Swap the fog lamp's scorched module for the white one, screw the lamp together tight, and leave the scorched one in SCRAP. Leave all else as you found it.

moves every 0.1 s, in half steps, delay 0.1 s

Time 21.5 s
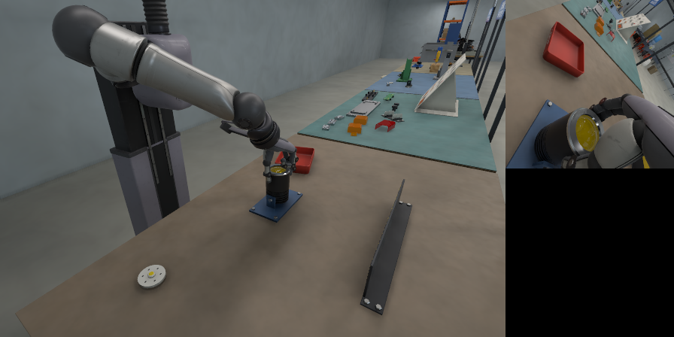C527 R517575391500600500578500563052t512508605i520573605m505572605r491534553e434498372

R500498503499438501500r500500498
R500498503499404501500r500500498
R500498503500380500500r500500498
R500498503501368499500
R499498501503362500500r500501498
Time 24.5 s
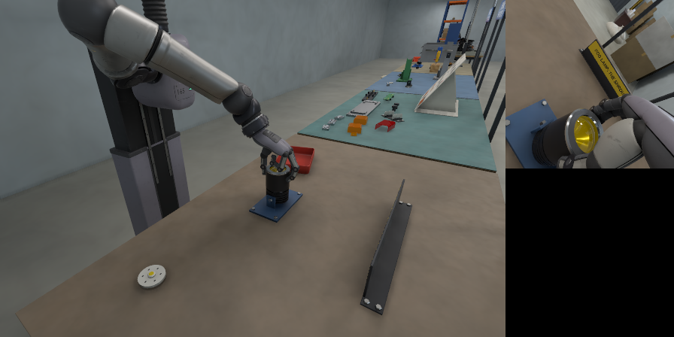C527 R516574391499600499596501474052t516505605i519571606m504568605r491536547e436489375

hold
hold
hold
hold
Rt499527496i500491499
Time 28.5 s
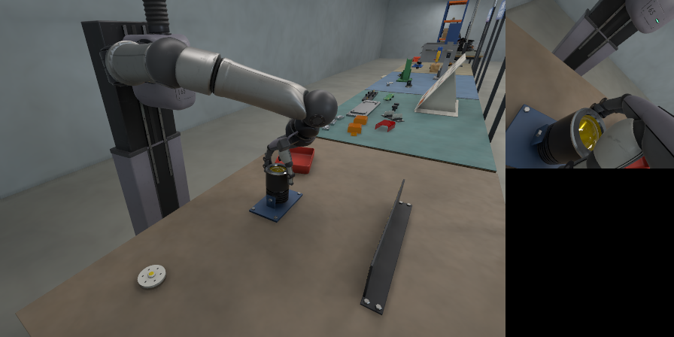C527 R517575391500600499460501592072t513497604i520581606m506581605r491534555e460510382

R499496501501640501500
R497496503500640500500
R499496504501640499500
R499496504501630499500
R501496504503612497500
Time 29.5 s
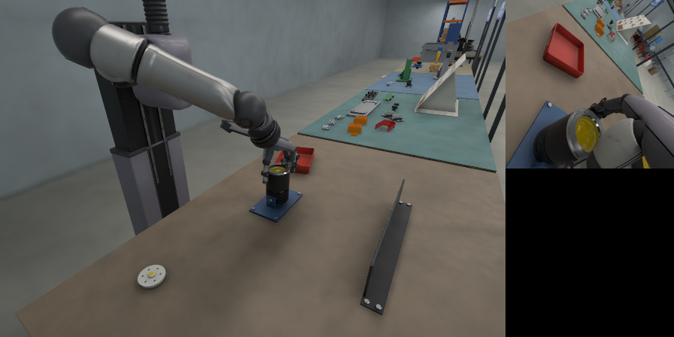C527 R517574392501600500578499563072t513497604i520581606m506581605r491534555e433498372

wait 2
R500498503t500505500i500497499m500495500
hold
Rt500505500i500497500m500495500
Rt499505500i500495500m500495500
Rt499505500i500494500m500495500
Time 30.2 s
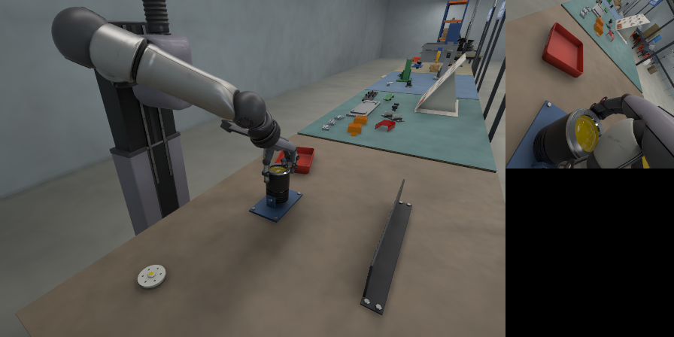C527 R517574392500600500578499562062t513502604i520577605m506576605r491534555e433498372

Rt500505500m500495500
Rt500505500i500499500m500495500
Rt500501500i500499500m500499500
Rt500511500i499494500m500495499r500500499
Rt501521498i499488500m499490498r500500497
R499500501500492500500t502527496i499486499m499487497
R500498503499468501500
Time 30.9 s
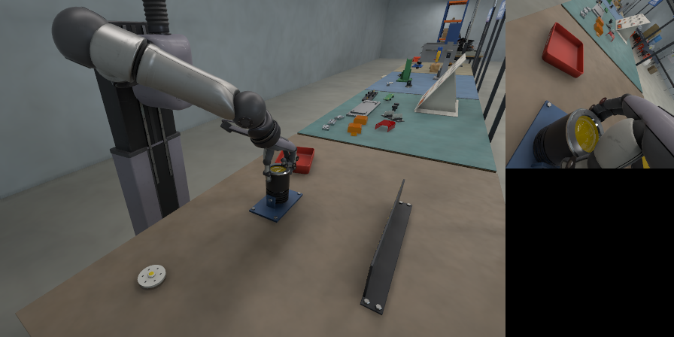C527 R517574392500600500578499563052t512507605i520572605m505571605r491534553e434499372

R500498503499438501500t502527496i499485499m500487498r500500498
R500498503499404501500r500500498
R499500501500380500500r500500498
R499500501501368499500
R499500501501362499500t501526495r500501498
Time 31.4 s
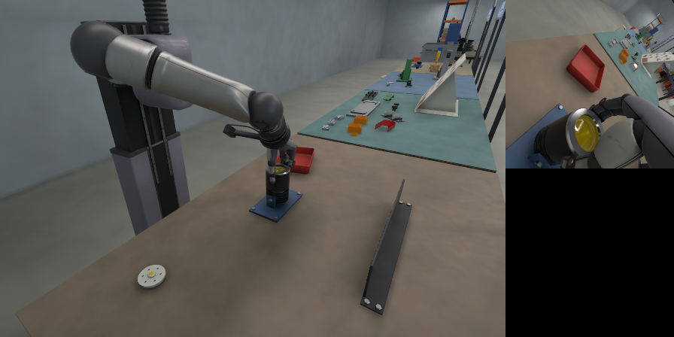C527 R517574392499600499544501590051t513508605i520573605m505571605r491534551e440504373

R497500500500360500500
R497498500500360500500
R497498500499360501500t501525495r500501498
R499498499499360501500
R497500497499358501500
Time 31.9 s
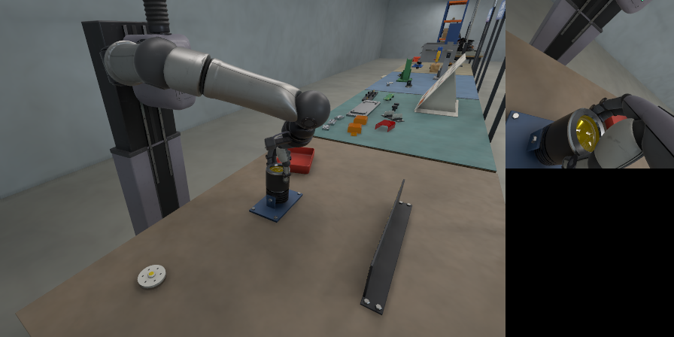C527 R517574392501600500445500583051t511509604i520573605m505572605r491535548e464511386

R499498496499358501500
R499498496497360500500
R500498494497360500500
R500498494496360499500t505525496m501485497r500501500
R500498494496358499500
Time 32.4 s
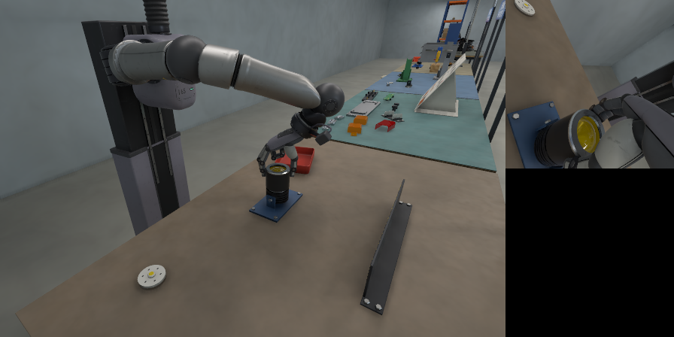C527 R517574392500600501401500512051t509508604i520573605m505572605r491535547e471509393

R501498493497358497500
R503498494499358499500
R503498494499358499500t507526496m500486497
R503498494499358499500
R506498494500358497500
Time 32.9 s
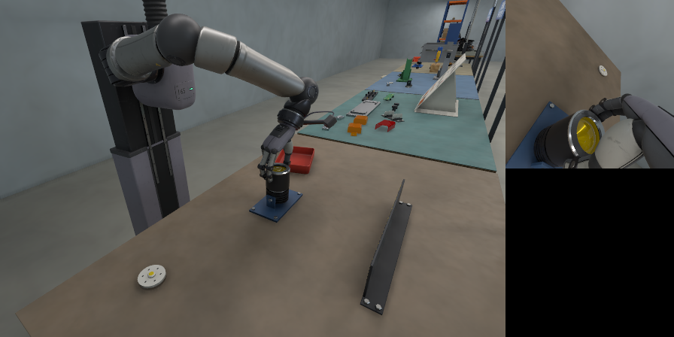C527 R516574392499600500441500419051t509507604i520572606m505571605r491536547e465497390

R506498494500358497500
R506498497500358497500t508528495
R506498497500358497500
R506498500501358499500i499489499m500490498e403486447
R507498501500358500500
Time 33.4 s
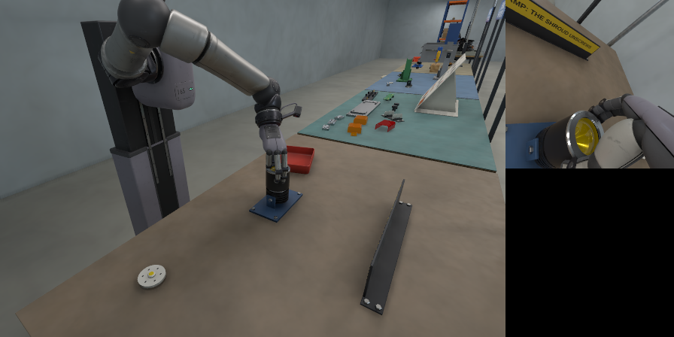C527 R516574391500600500532500405052t512505604i519570606m505568605r491536547e450491381

R506498503500358500500
R506498503500362497500t503530495m501492498
R504498504500376497500
R504498504501398496500e455492488
R504498504501434499500t500529495m500491498
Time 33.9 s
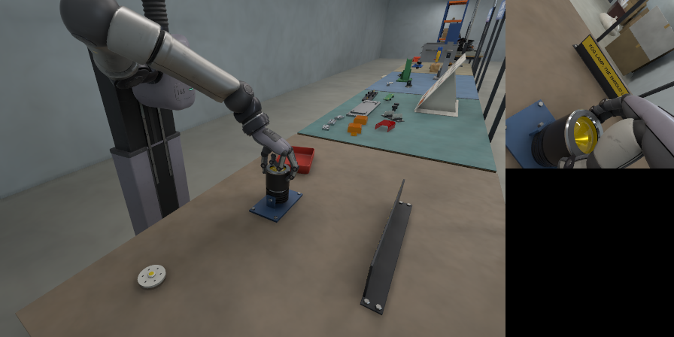C527 R516574391499600499594501467052t515505604i519571605m505569605r491536547e435490375

hold
R501498504501486499500
R501498504
hold
Rt499526496i500489499
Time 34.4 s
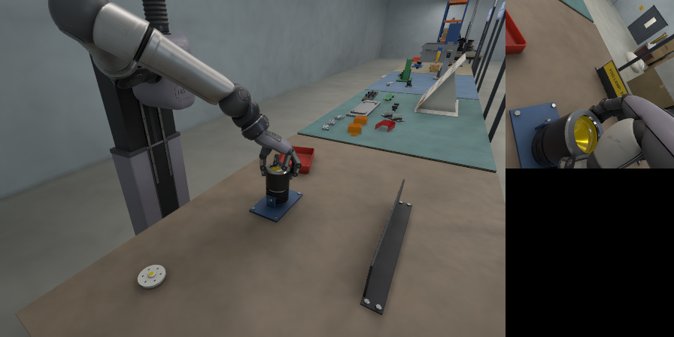C527 R516574391500600499599500488052t514506604i519571605m505569605r491536547e434489375

Rt499512500i500495500m500496500
Rt500499500i500501500m500501500
Rt501498500i499502500m500502500
Rt501498500i500503500m500503500
Rt500497500i500504500m500504500
Rt500492500i500509500m500509500r500499503
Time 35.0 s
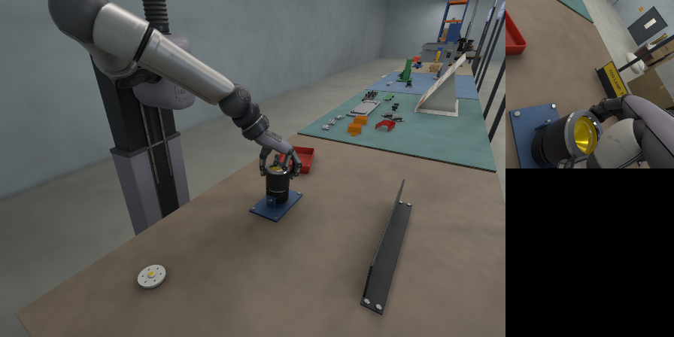C527 R517574391500600500599500489058t514502604i519574605m505572605r491536547e434489375

Rt499494500i500507500m500509500r500498505
Rt499497500r500498506
Rt499501500
R500500503500502500500r500499503
R500500503500520500500r500500502
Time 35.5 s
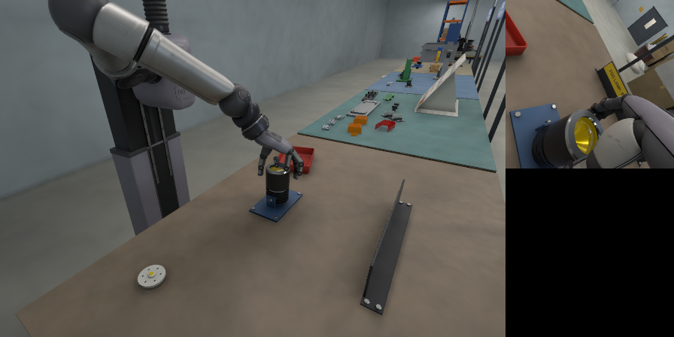C527 R517574392500600500599500489072t513497605i519581606m505581605r491534554e434489375

R500500503500546500500
R500498503500580500500
R501498501500608500500e552514513
R501498501499628499500
R501498501499636499500
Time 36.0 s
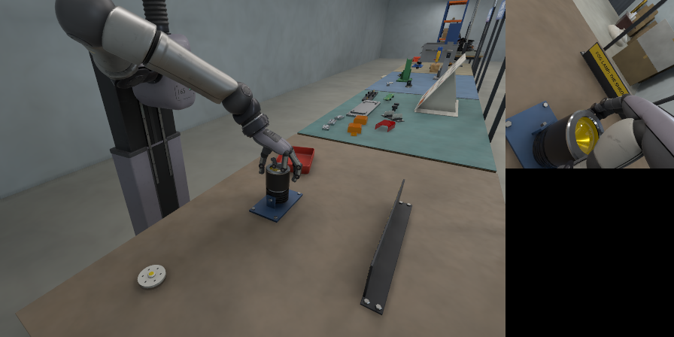C527 R516574392499600501589501455071t513497605i519581606m505581605r491534555e437491375

R501496501497640497500
R500496503497640500500
R499498504497640500500
R499498504499640501500
R499498504499640501500
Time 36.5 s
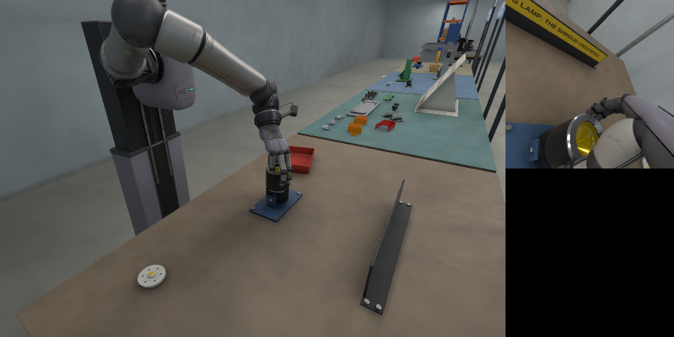C527 R517574391500600501506501400071t513497605i519581606m505581605r491534555e458493386

R499498504500640500500
R499498504500638500500
R499498504500638500500
R499498504499638501500
R499498504499640501500e529544522
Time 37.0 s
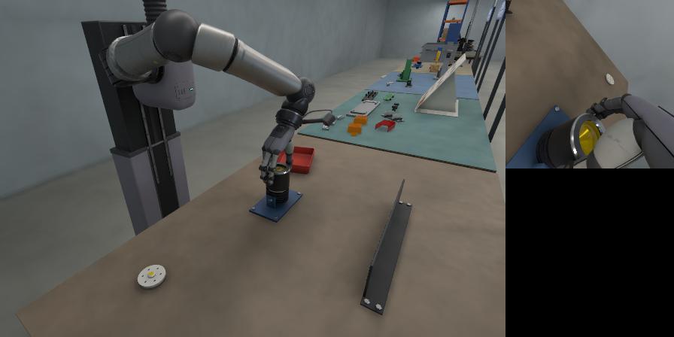C527 R517574391500600501421501438071t513497605i519581606m505581605r491534555e469502393

R500498503499640501500
R500498503500638500500
R499498501500638500500
R499498501500638500500
R497498500500640500500
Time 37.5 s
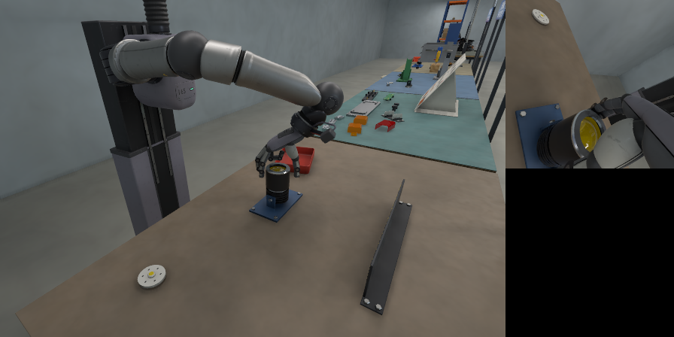C527 R517574392500600500404500529071t513497605i519581606m505581605r491534555e470509392

R499498501500640500500
R499496501500640500500
R499496501501640501500
R499496501501640501500
R500496503501640501500
